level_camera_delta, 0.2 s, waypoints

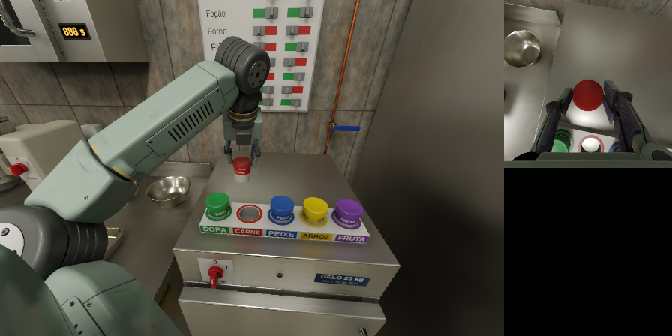R -27 229 455, -5 90 43, 99 0 11, 52. Base. Camera 343, 0 50 87, 100 0 0

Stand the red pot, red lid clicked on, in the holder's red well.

R509494443499508500490 B500500500
